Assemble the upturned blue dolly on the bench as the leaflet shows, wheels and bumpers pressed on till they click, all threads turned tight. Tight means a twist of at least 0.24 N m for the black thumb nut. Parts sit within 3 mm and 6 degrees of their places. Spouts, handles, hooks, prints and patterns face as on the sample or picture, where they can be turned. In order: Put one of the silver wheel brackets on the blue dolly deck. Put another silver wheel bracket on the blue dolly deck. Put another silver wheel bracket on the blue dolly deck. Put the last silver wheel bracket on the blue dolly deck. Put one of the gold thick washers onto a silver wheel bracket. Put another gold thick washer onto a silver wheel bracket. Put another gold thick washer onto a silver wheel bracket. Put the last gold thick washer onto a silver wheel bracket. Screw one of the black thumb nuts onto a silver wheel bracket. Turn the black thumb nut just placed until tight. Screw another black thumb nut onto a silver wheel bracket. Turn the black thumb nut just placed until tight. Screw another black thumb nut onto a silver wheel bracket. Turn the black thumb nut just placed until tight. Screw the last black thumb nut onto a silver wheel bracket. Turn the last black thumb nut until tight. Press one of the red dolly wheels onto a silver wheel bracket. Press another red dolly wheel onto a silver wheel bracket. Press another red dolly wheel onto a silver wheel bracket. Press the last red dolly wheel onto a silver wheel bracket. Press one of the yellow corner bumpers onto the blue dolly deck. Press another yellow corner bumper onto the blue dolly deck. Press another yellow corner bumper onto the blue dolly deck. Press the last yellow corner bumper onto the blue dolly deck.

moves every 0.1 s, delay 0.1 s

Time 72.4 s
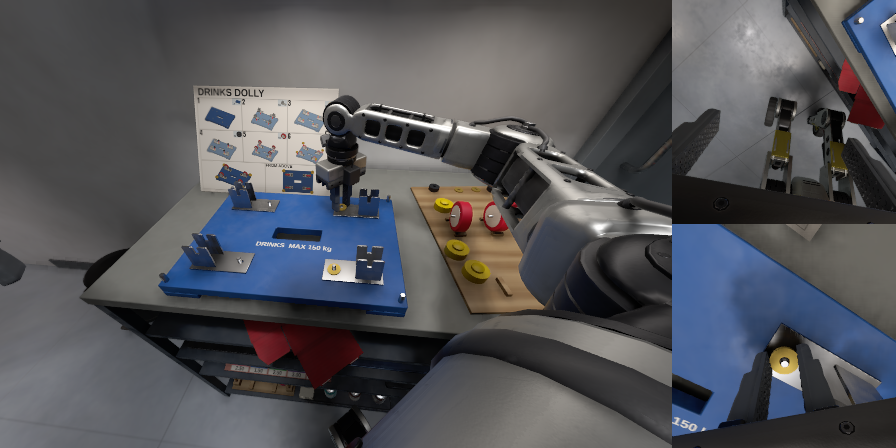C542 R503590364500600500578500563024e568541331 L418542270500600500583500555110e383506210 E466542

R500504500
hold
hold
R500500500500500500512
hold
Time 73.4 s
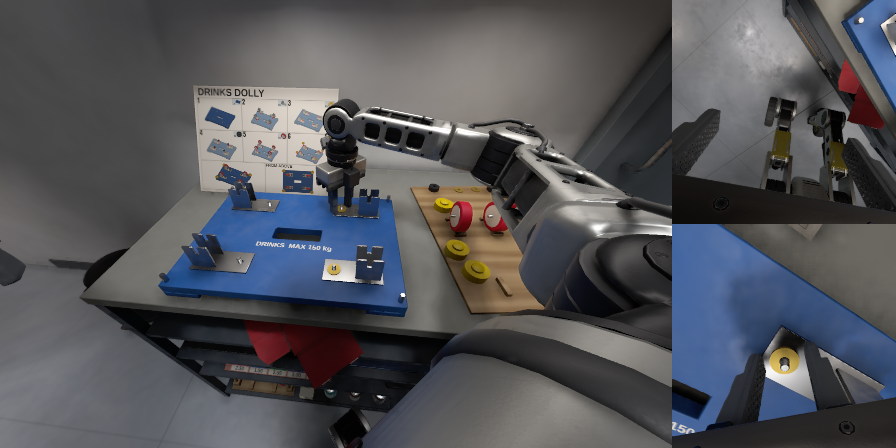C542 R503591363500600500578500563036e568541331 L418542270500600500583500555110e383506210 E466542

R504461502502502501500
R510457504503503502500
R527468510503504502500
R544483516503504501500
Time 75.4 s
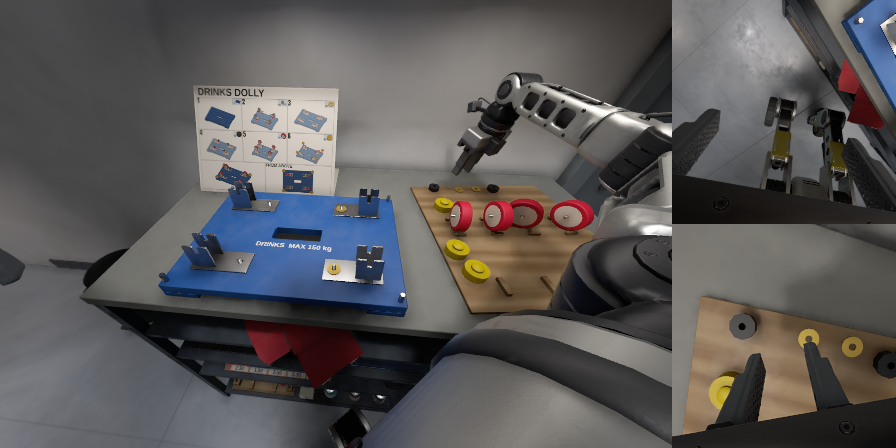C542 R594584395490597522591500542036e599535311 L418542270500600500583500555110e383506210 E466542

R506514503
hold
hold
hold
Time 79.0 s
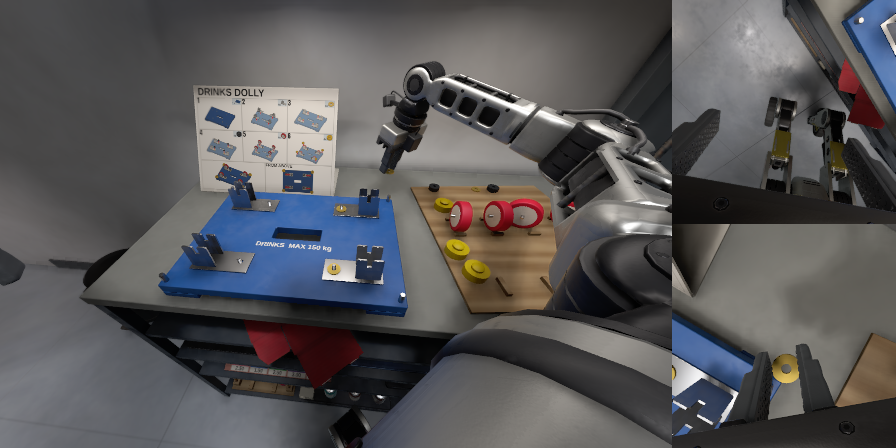C542 R529576387485597520578499562023e585537323 L418542270500600500583500555110e383506210 E466542

R445498489500494500500
R445499489500494501500
R445500489500494501500
R445501490500495500500e463499514
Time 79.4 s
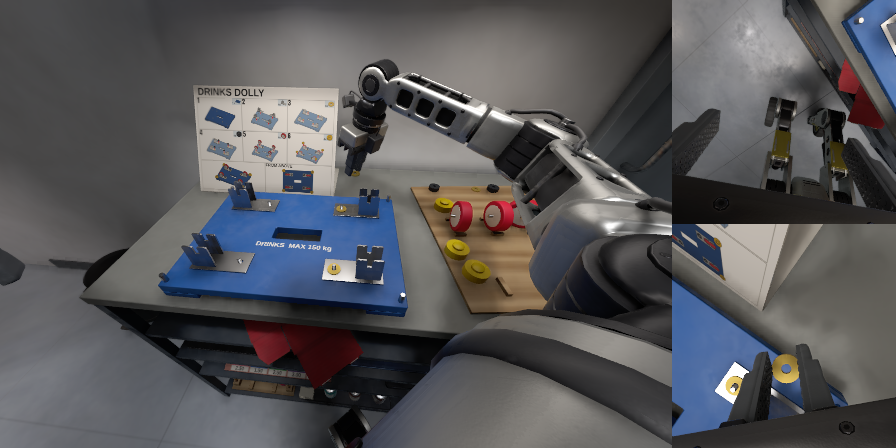C542 R505575382482597518572500569023e571539330 L418542270500600500583500555110e383506210 E466542

R444502490500495500500
R444502489500494500500
R445503489500494501500
R446505490501494501500
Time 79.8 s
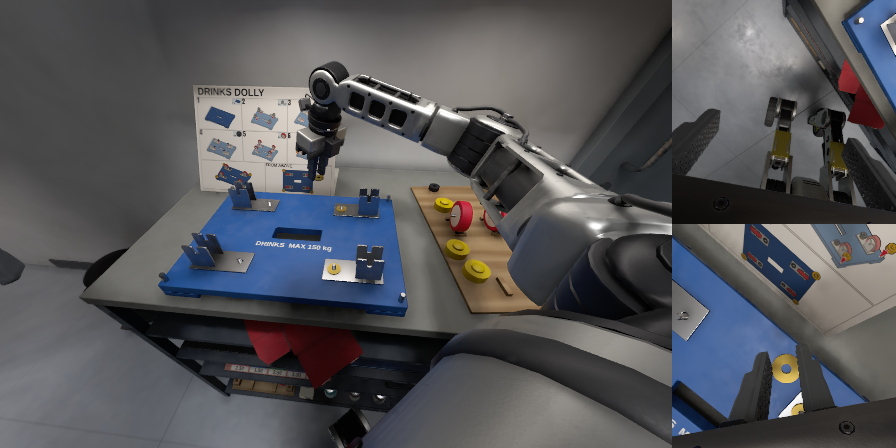C542 R484576378482597517567500574023e558538334 L418542270500600500583500555110e383506210 E466542

R446507490501494500500
R448510490500495500500
R453513490500495501500e461501497
R468517493
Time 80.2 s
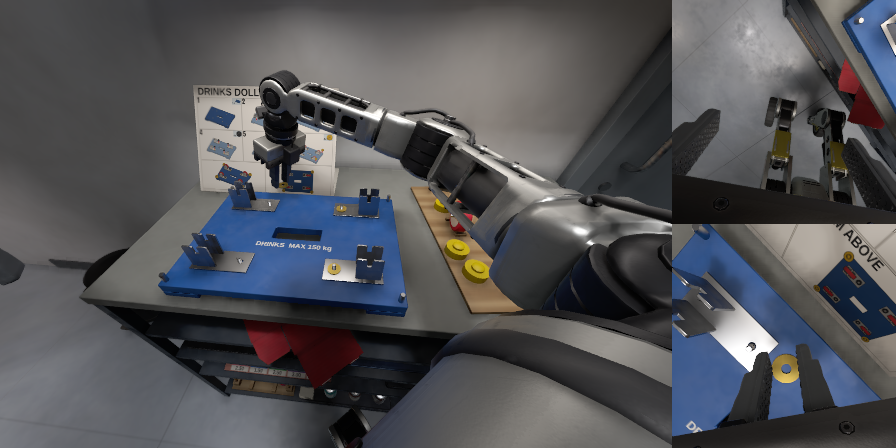C542 R460581373480597515560500580023e535540335 L418542270500600500583500555110e383506210 E466542

R483516497501498501500
R494512499
hold
hold
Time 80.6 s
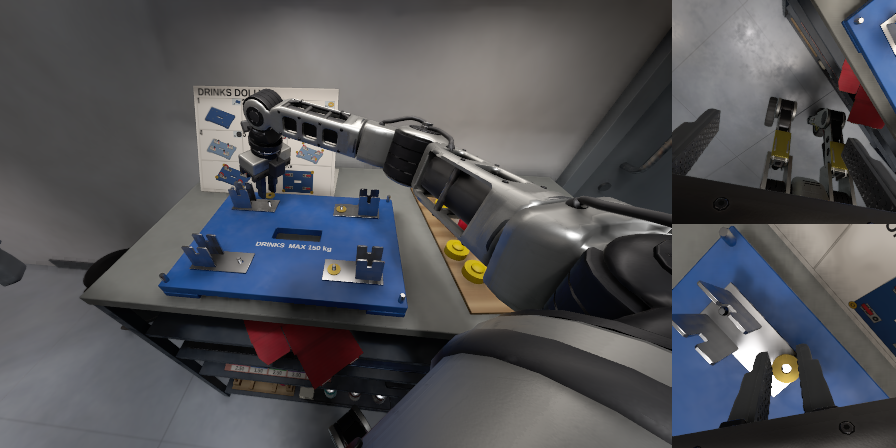C542 R455585373479596516559500581023e532542334 L418542270500600500583500555110e383506210 E466542

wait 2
R500500498
R500500496
R500500495
R500500496
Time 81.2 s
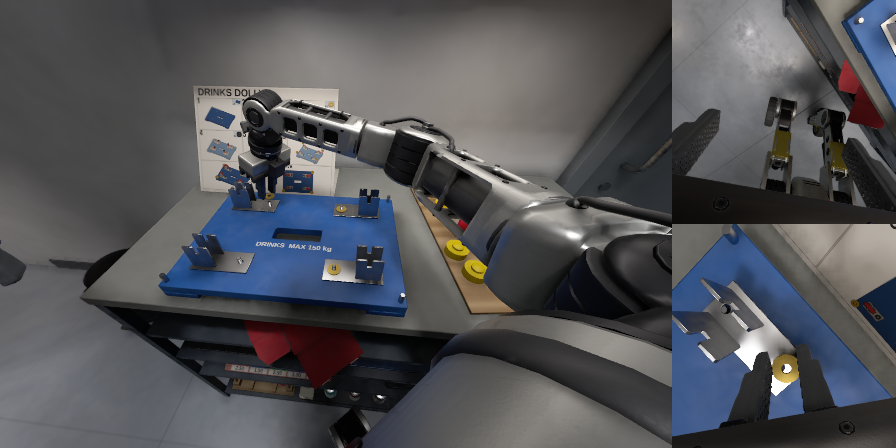C542 R455585371479596516559500581023e532542334 L418542270500600500583500555110e383506210 E466542

R499500496
R499500496
R500502497
R500504499
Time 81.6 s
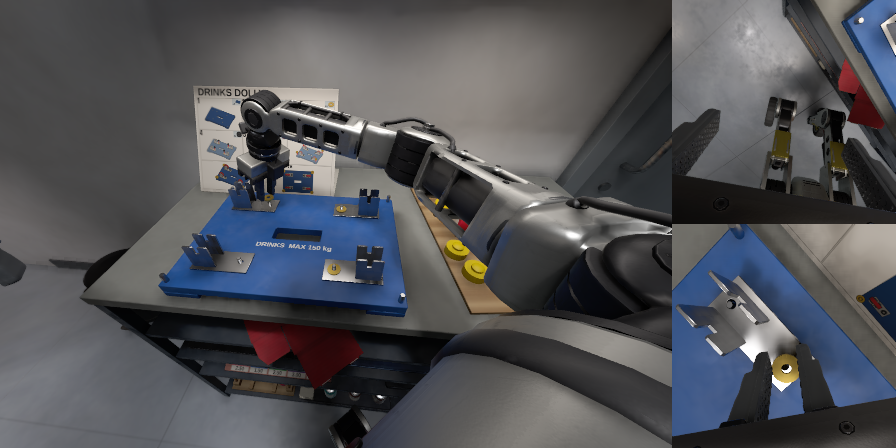C542 R455585370479596516559500581023e533542334 L418542270500600500583500555110e383506210 E466542

R500505500
R500505500
R500505500
R500505500
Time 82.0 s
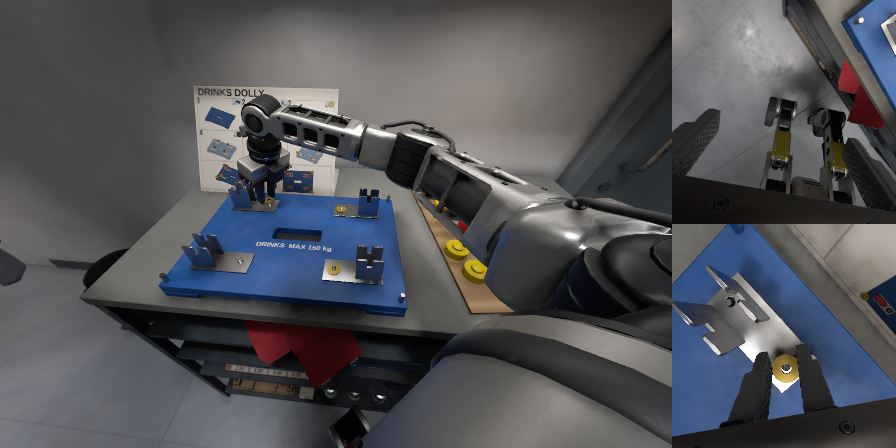C542 R455587370479596515559500581023e533543334 L418542270500600500583500555110e383506210 E466542

R500505500
R500505500
R500505500
R500504500
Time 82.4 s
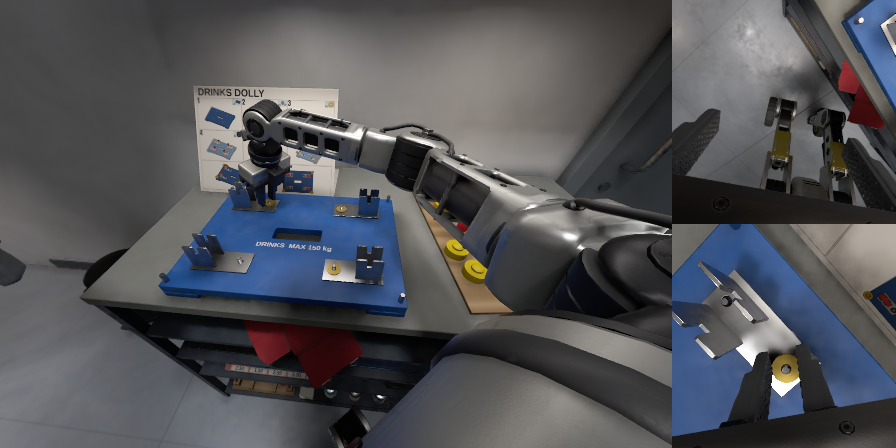C542 R455590370479596516559500581023e533544334 L418542270500600500583500555110e383506210 E466542

R500503500
hold
hold
R500500500500500499513
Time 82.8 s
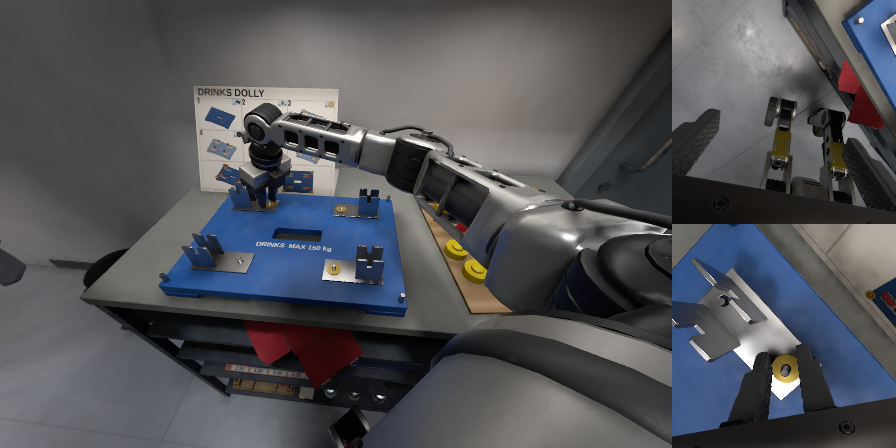C542 R455591370479596516559500581023e533545334 L418542270500600500583500555110e383506210 E466542

hold
hold
R500500500
R500498500
R503488500
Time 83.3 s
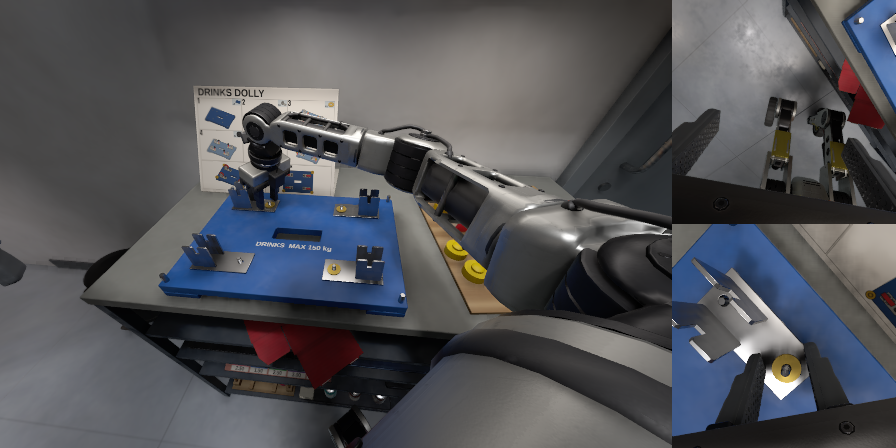C542 R455591370480597516559499581036e532544334 L418542270500600500583500555110e383506210 E466542

R508477501500501500500
R525474505500503500500
R541477508499505500500
R551483510499505500500e546492502
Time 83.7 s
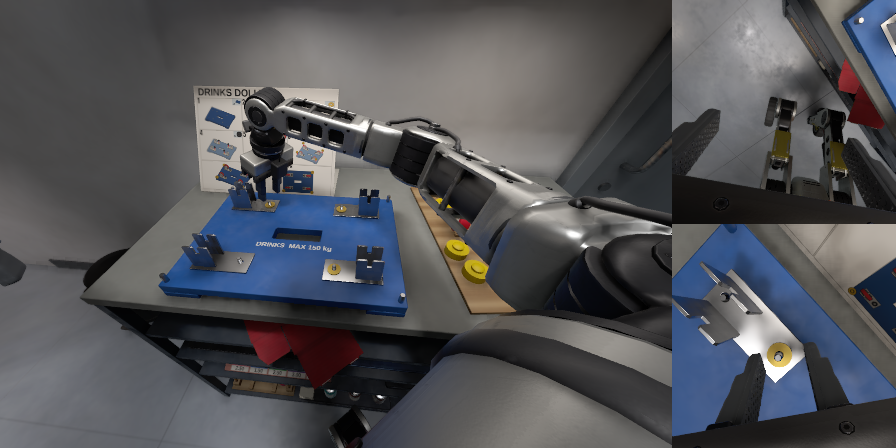C542 R462582371480597516561499579036e541541335 L418542270500600500583500555110e383506210 E466542

R553487510500505500500
R555491510500505500500
R555493510499505500500
R555495510499505499500
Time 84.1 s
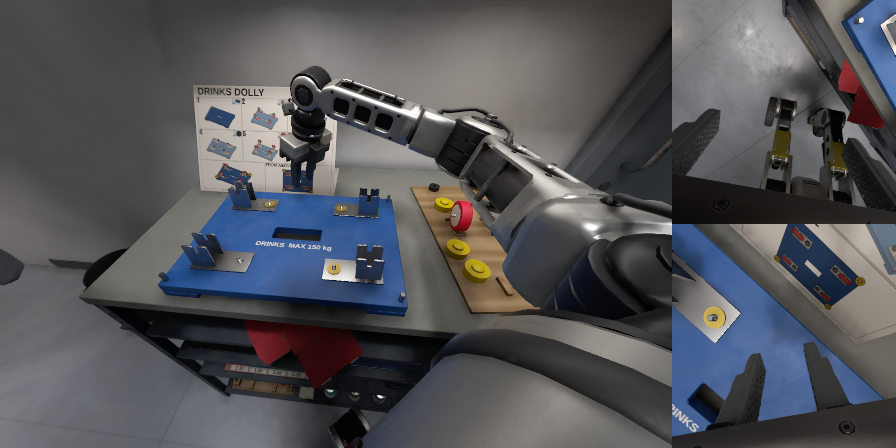C542 R482576374481597517566500575036e556539334 L418542270500600500583500555110e383506210 E466542

R555495510500505499500
R555497510500505500500
R556498510500505500500
R556498511499505499500
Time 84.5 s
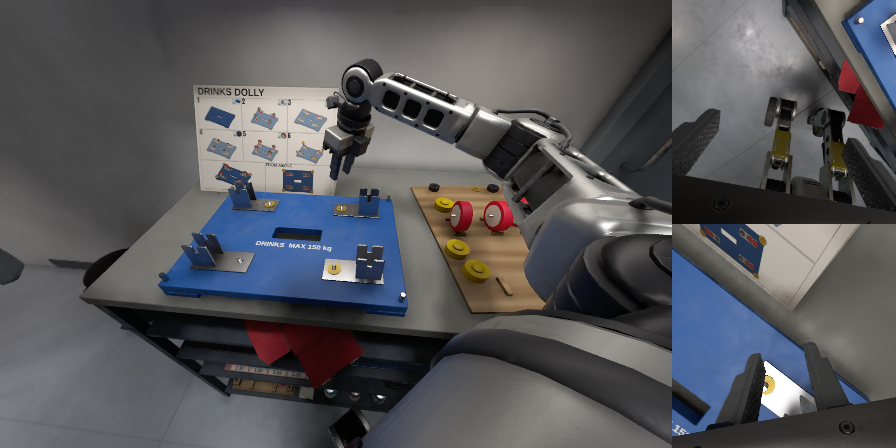C542 R509574379482597519572500569036e578538327 L418542270500600500583500555110e383506210 E466542

R555499510499505499500e531492483
R555499510500506500500
R555500510500506500500
R555501511500505500500
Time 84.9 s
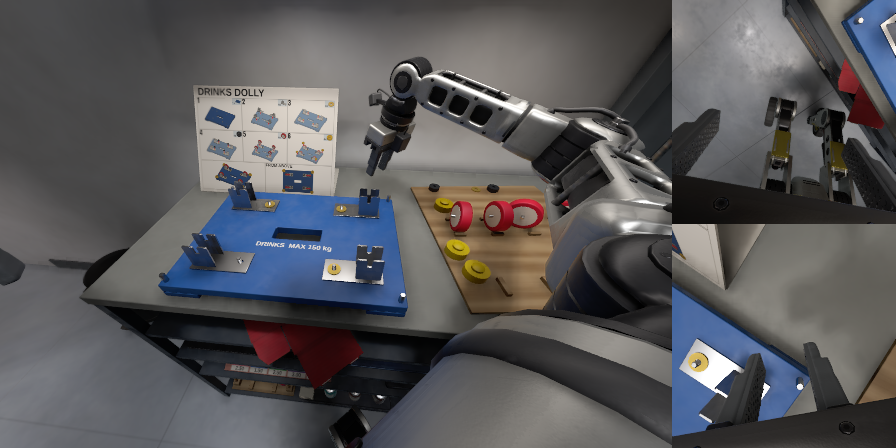C542 R532574383484597520578500563036e590536320 L418542270500600500583500555110e383506210 E466542

R555502511500505500500
R556502510500505500500
R555503510500505500500
R555503510501505499500
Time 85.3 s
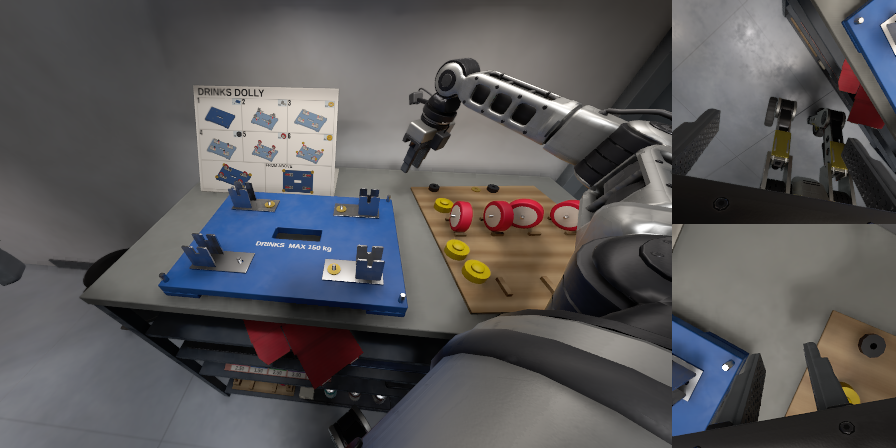C542 R553575387485597520582500558036e596535314 L418542270500600500583500555110e383506210 E466542

R555504510500505499500
R555506510500505500500
R555507511500506500500
R555509510501506500500
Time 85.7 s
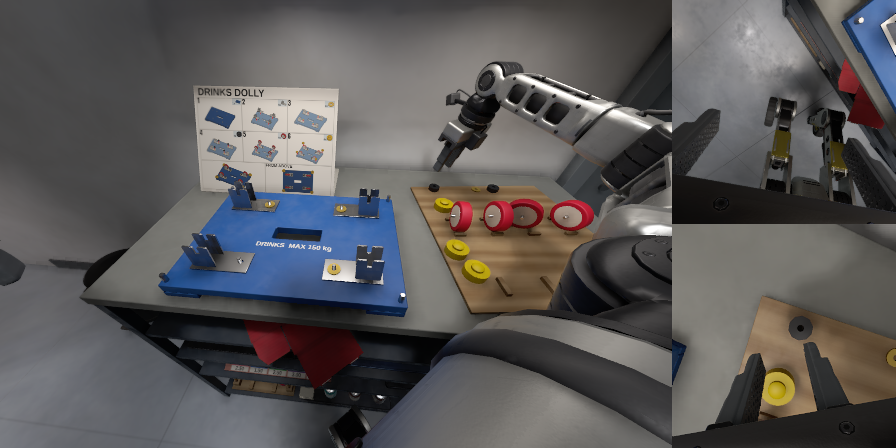C542 R580577392487597522586500551036e601534310 L418542270500600500583500555110e383506210 E466542

R554511510501505500500
R552514510500505500500
R547518510500505499500
R534520507500504499500
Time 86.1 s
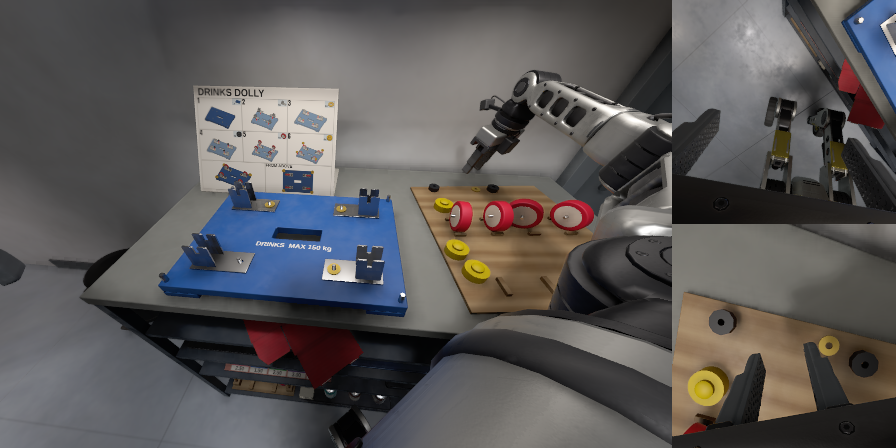C542 R603582396488597523590501544036e598535313 L418542270500600500583500555110e383506210 E466542

R521519504501503499500
R509512502
hold
hold
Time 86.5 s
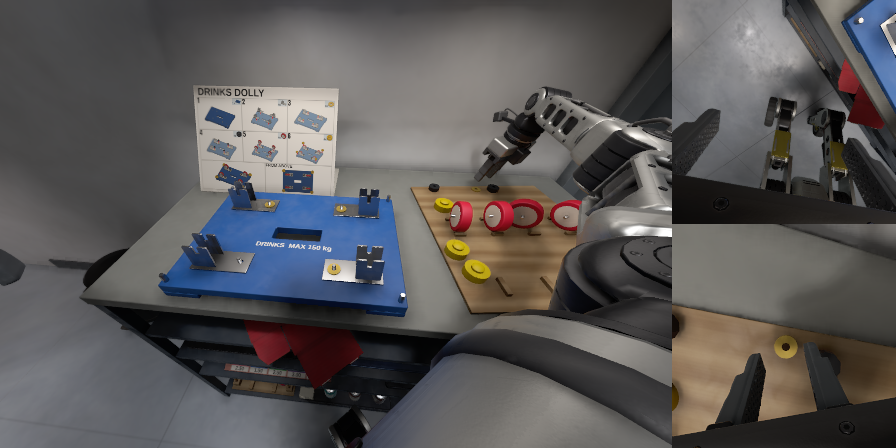C542 R611589397490597524591500541036e596537315 L418542270500600500583500555110e383506210 E466542

R500500500
R500502500
R498511503
R496520506
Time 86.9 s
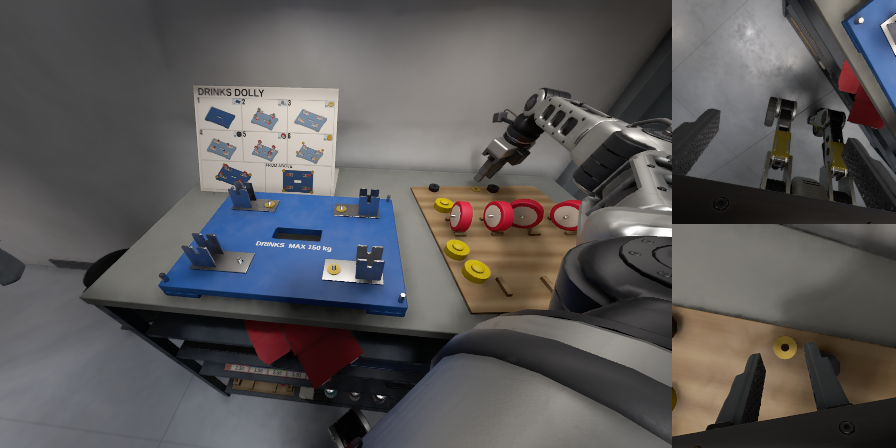C542 R611589397490597524591499541036e595537315 L418542270500600500583500555110e383506210 E466542

R496524507
R497521505
R499512503
hold
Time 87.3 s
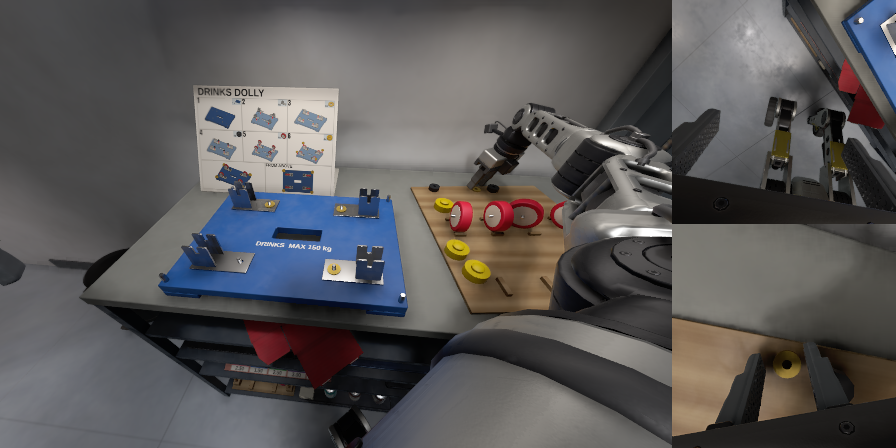C542 R609598399490597524591500541036e592540318 L418542270500600500583500555110e383506210 E466542

hold
R500500500499500500496
hold
R499500500500500500500
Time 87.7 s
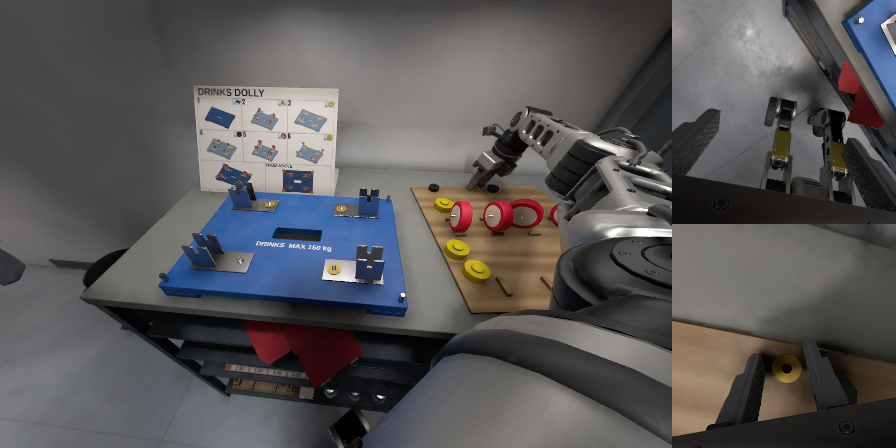C542 R609598400490597524591500541034e591540319 L418542270500600500583500555110e383506210 E466542

hold
R501500500500500500468
hold
hold
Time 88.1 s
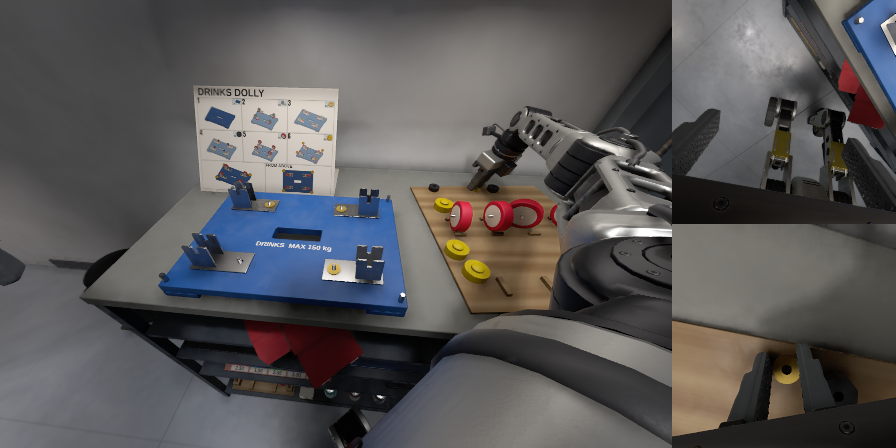C542 R609598400490597523591500541023e590540319 L418542270500600500583500555110e383506210 E466542

hold
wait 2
R498488499
R495475497500499500500
R487471491500497500500
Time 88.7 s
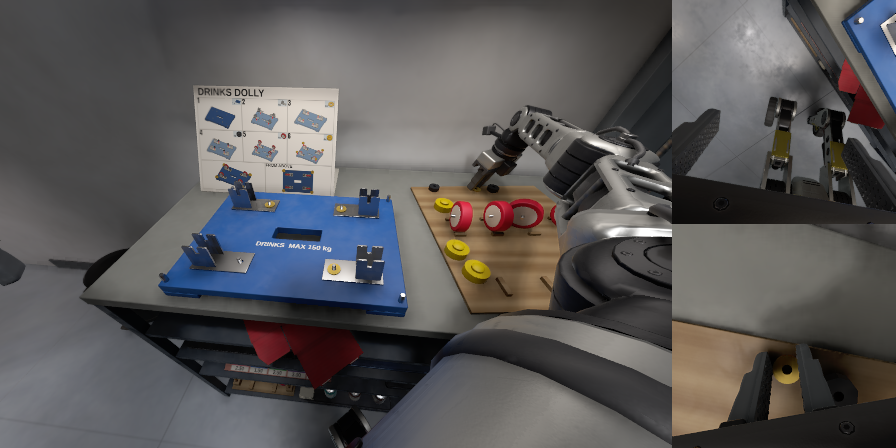C542 R609595399490597523591500541023e593539317 L418542270500600500583500555110e383506210 E466542

R478475484500497500500
R471478479500497500500
R463480474500496501500
R456483471499495501500
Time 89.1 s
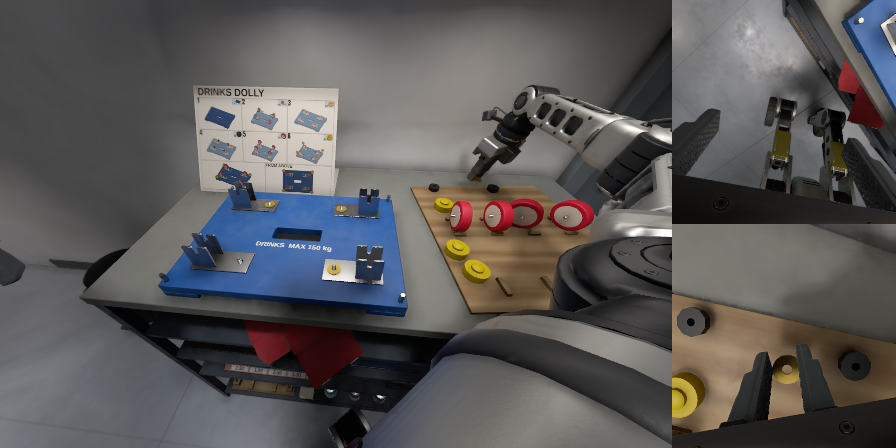C542 R599584393490597523589499545023e604533306 L418542270500600500583500555110e383506210 E466542

R454486469499495501500e515491480
R453488470499495501500e511495484
R452490470499495500500e507497489
R452491471499495500500e504498493
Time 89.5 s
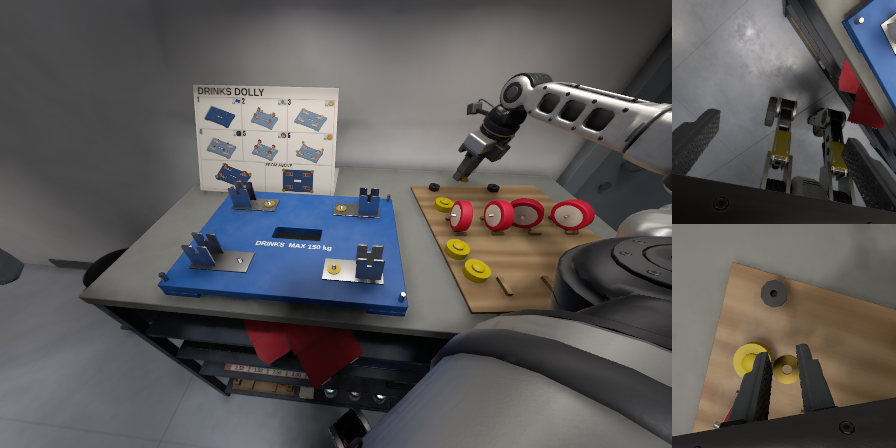C542 R579578380488597522586500551023e608529299 L418542270500600500583500555110e383506210 E466542

R451493472500495501500
R451494472500495501500
R450494472499496500500
R450495473499496500500
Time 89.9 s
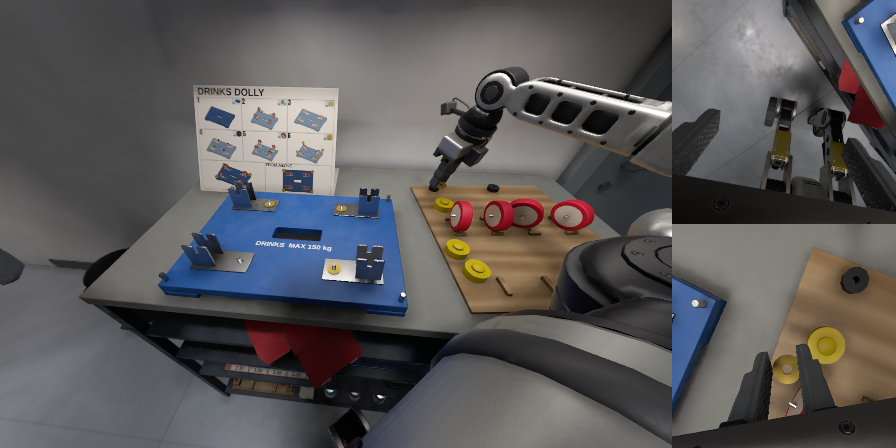C542 R559575368486597521582499557023e608529299 L418542270500600500583500555110e383506210 E466542

R450496474500495501500
R450497474500495501500
R450498474500495500500
R449499475499495500500
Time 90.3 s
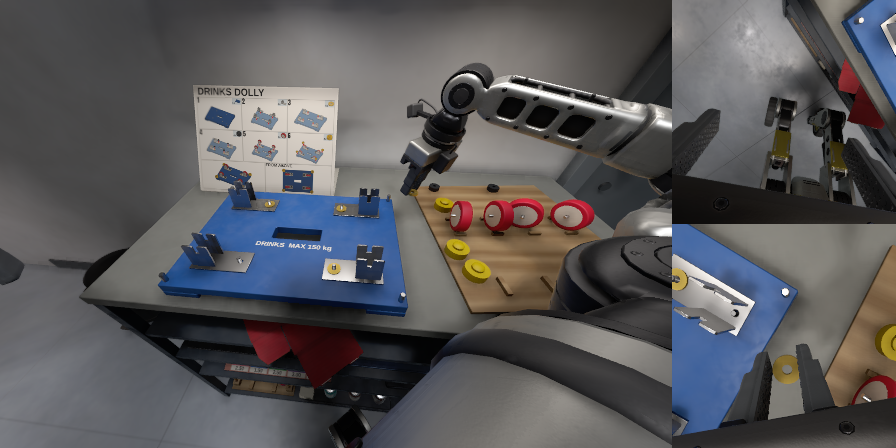C542 R540574358485597520579500561023e605531304 L418542270500600500583500555110e383506210 E466542

R449498476499495500500e474509530
R449499476500495500500e469507531
R449500477500495500500
R449501478500496501500
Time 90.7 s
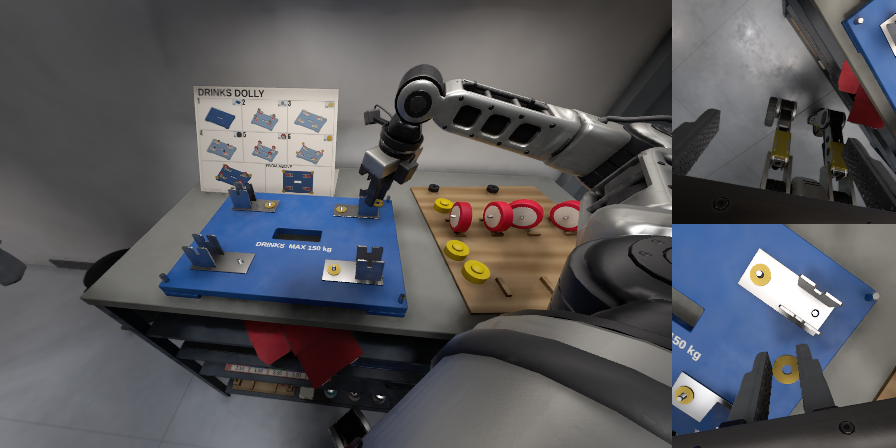C542 R515574346484597519574499568023e590537320 L418542270500600500583500555110e383506210 E466542

R448501478500496501500
R448501478500495500500
R448502479500495500500
R448504480500495501500
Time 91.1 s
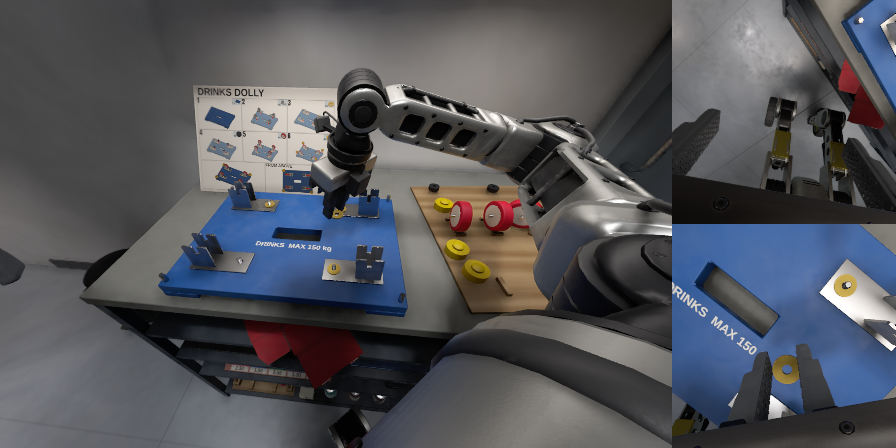C542 R496574338483597518570499572023e575539329 L418542270500600500583500555110e383506210 E466542

R448505481500495501500e448503513
R447505481500496501500
R447506482500496500500
R448509482500495500500
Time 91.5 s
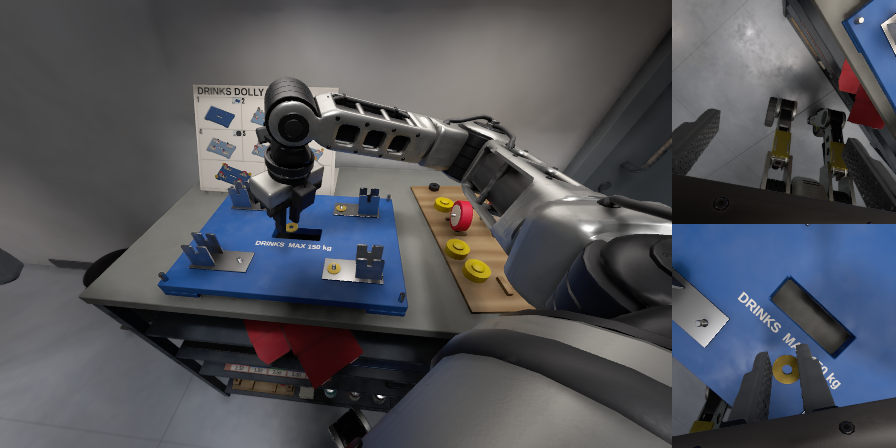C542 R470576329481597516564500576023e546541335 L418541270500600500583500555110e383506210 E466542

R451513484500495501500
R459516487500496501500
R475518492
R488516496500498501500
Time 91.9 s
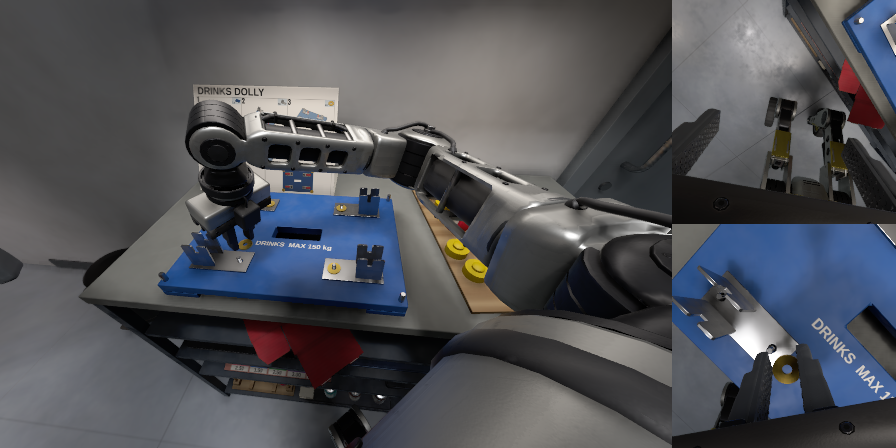C542 R453580323480597515560500580023e531543334 L418541270500600500583500555110e383506210 E466542

R497509499500499501500
hold
hold
R500501500
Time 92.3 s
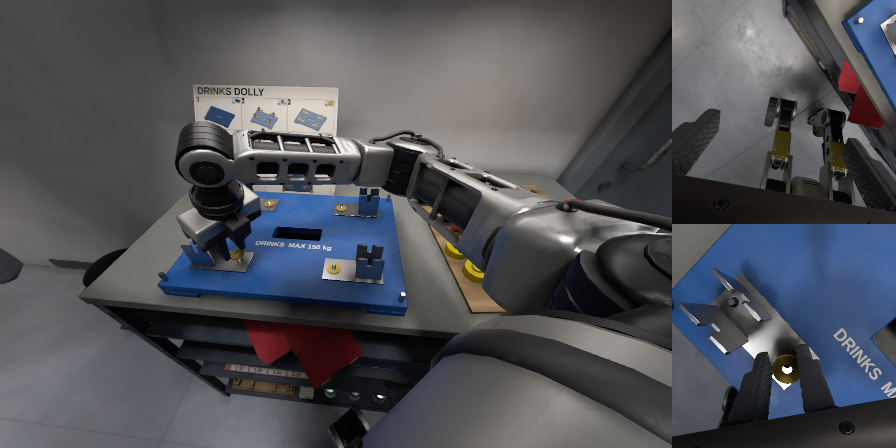C542 R450585322479597515559500581023e529546333 L418541270500600500583500555110e383506210 E466542

R499503501
R499504501
R499505500
R500505500
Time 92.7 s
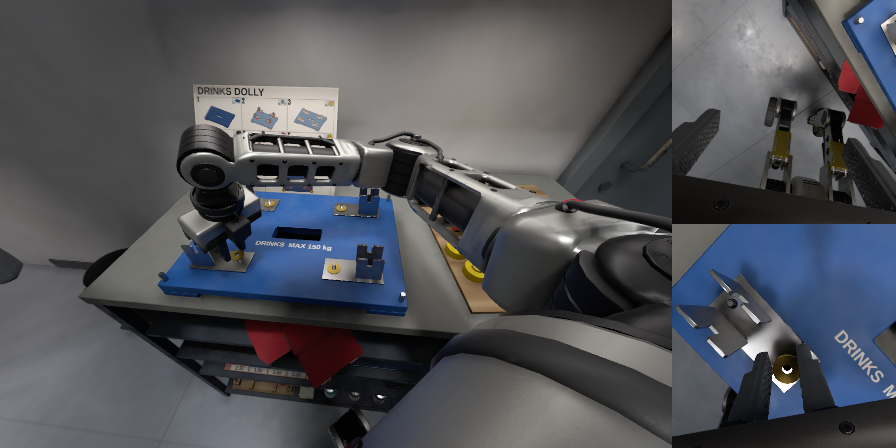C542 R449586322479597515559500581023e529546333 L418541270500600500583500555110e383506210 E466542

R500505500
R500505500
R500505500
R500505500
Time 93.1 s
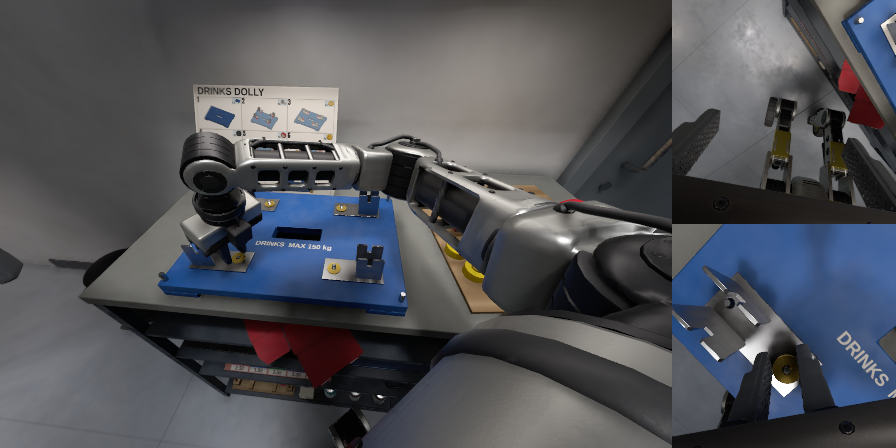C542 R449588322479597515559500581023e529547333 L418541270500600500583500555110e383506210 E466542

R500505500
R500504500
hold
hold
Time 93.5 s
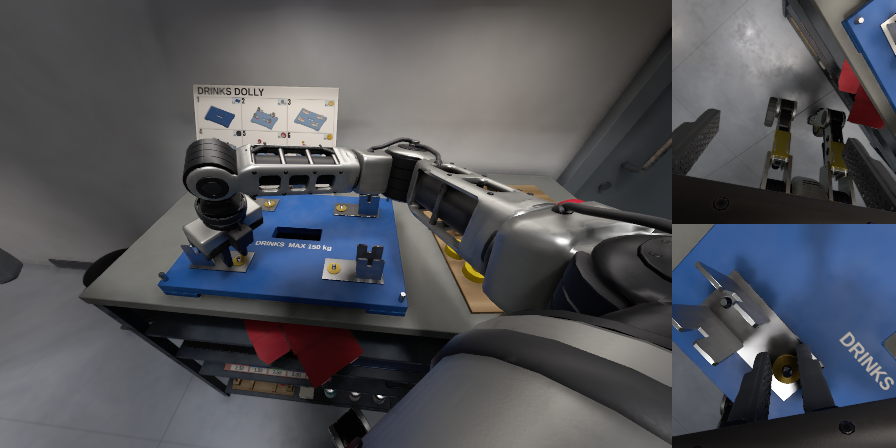C542 R449590322479597515559500581023e530548333 L418541270500600500583500555110e383506210 E466542

R500500500500500500513
hold
hold
hold
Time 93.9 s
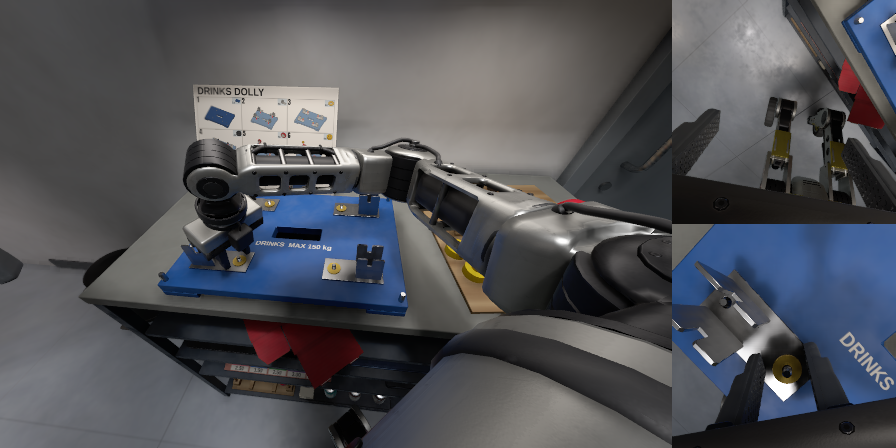C542 R449590322479597515559500581036e530548333 L418541270500600500583500555110e383506210 E466542

R501499500
R502491501500499500500
R504479502500498499500
R515473509501495498500e512482505
R529473518501492497500
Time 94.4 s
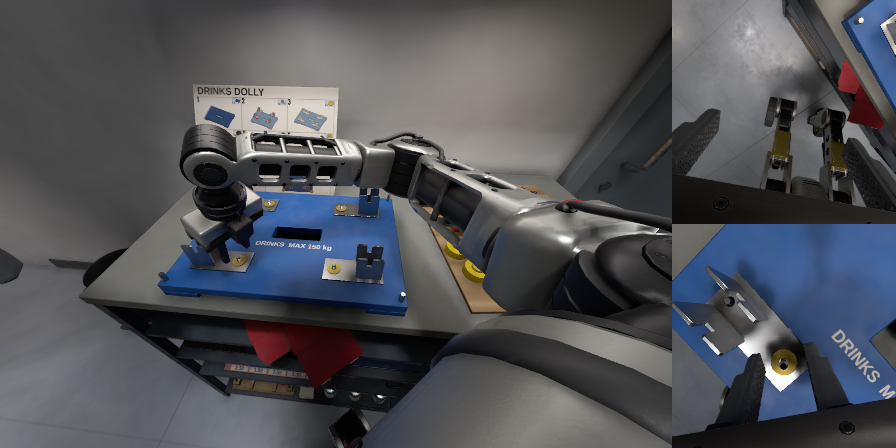C542 R451584323480597514557500582036e530546333 L418542270500600500583500555110e383506210 E466542

R539478524500491497500
R544484526500490496500
R545488527500490496500
R545491527500490497506
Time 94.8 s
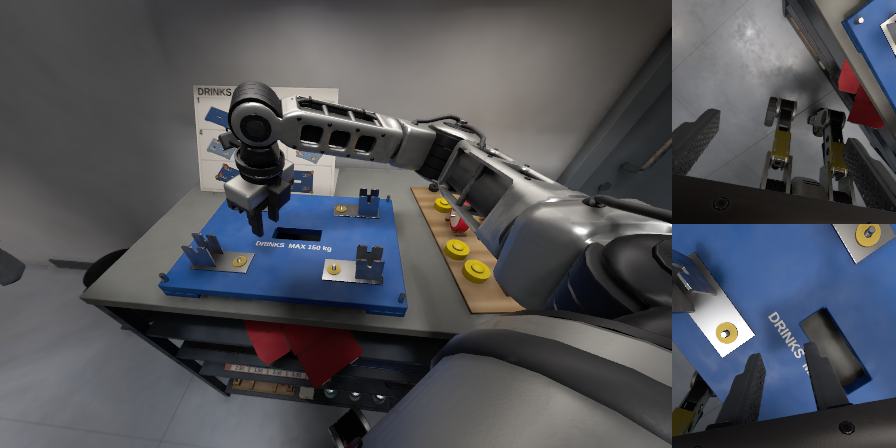C542 R468576333483598513545496589036e544541335 L418542270500600500583500555110e383506210 E466542

R546493527500490497500
R546494527500490496500
R546495528500490496500
R546496528500490496500e537493489
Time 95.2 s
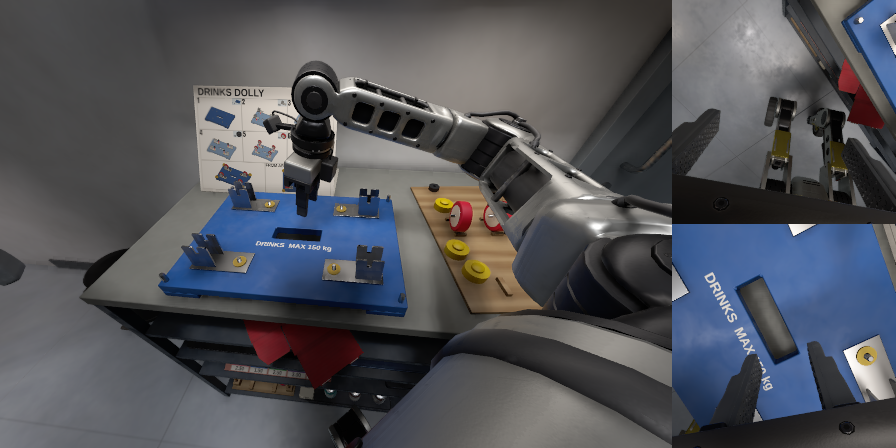C542 R487573344485598510531495595042e562539333 L418542270500600500583500555110e383506210 E466542

R547497528500490497500
R546498528500490497500
R546499528500490497500
R546499528500489496500
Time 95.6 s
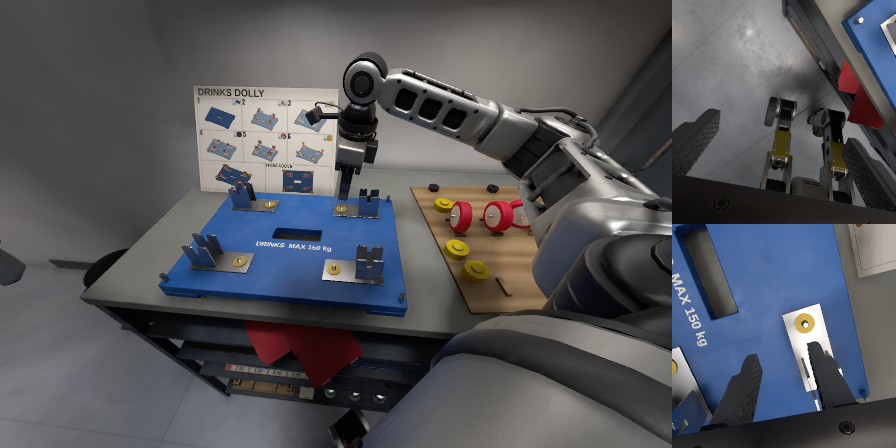C542 R510572358489599508514494599042e580537326 L418542270500600500583500555110e383506210 E466542

R547500527500489497500
R546501527500490497500
R546501528500490497500
R546502528500489497500
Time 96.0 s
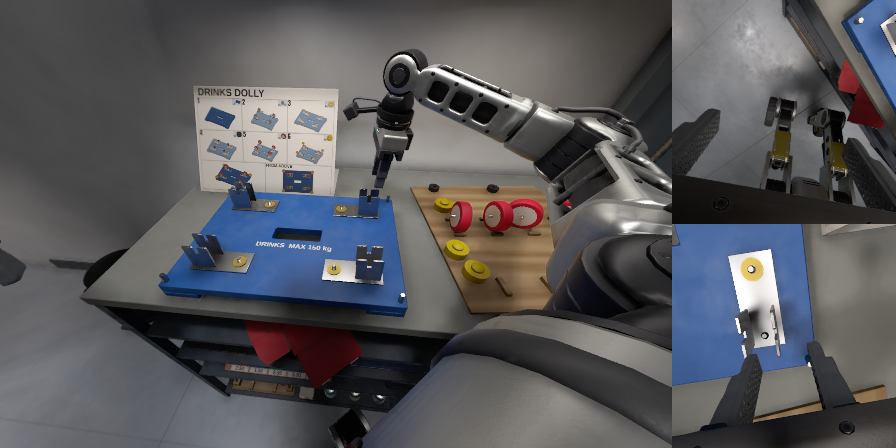C542 R530572370492599506499494600042e588536322 L418542270500600500583500555110e383506210 E466542

R546503528500489497500
R547504527499490497500
R546505527499490497500
R546506528500489497500
